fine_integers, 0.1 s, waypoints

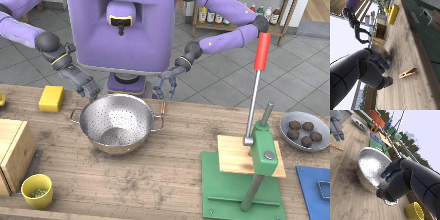R 544 -53 159, 10 17 -98, 49 85 20, 29, tips 17 18 105, 26 62 107, 7 62 107. L 400 205 69, 60 4 -80, -40 88 -26, 20, tips 17 -22 106, 26 -58 106, 7 -58 106. Camera 1351 192 894, -73 1 -69, -6 99 8
54420,-5277,15871,8008,29698,3003,2873,1689,1797,10528,2632,6230,10664,718,6230,10664,39983,20534,6893,-6280,24204,-1612,2014,1684,-2249,10587,2632,-5823,10648,718,-5823,10648

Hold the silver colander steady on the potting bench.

54355,-5299,15916,8062,29671,3004,2846,1706,1717,10542,2632,6211,10650,718,6253,10670,39703,20145,6348,-5694,24134,-1750,1967,1692,-2253,10591,2632,-5833,10617,718,-5834,10618
